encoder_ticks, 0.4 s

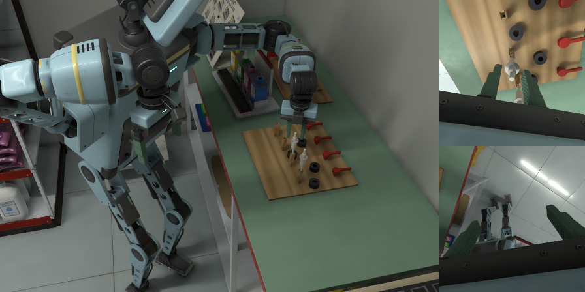R joints 1 137 46 113 -42 88 -131, 356 -244 429, 0 0 -100, 0 -100 0, 110. L joints 100 51 -83 104 85 -92 163, 482 270 154, 0 0 -100, 93 36 0, 34. Torso joints 467. Base. Camera 888 -787 1091, -42 62 -67, 83 56 0
2058,3604,2577,3338,1567,3049,560,110,3188,2633,1104,3230,3016,1001,3907,34,467,0,0,2048

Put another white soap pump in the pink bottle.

2058,3604,2577,3338,1567,3049,560,110,3175,2633,1100,3229,3004,1014,3906,34,467,0,0,2048
